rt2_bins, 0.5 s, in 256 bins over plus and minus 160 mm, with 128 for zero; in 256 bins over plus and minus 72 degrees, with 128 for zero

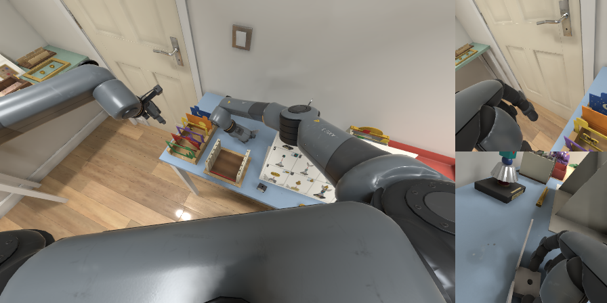R 566 -150 0, 26 -16 -95, -54 -84 -1, 18, tips 17 22 108, 26 69 109, 6 44 65, -13 41 58. L 547 209 231, 11 -26 -96, -85 -52 4, 26, tips 17 -17 123, 26 -75 125, 6 -43 75, -13 -40 66. Base. Head -7 61. Camera 115 -7 681, 48 -6 -88, -12 -99 0

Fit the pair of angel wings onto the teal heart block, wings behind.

0 130 109 155 128 128 126 247 128 128 128 128 128 128 128 129 127 128 128 128 128 128 128 128 128 128 187 128 128 128 128 128 128 128 128 128 128 128 128 128 128 128 128 128
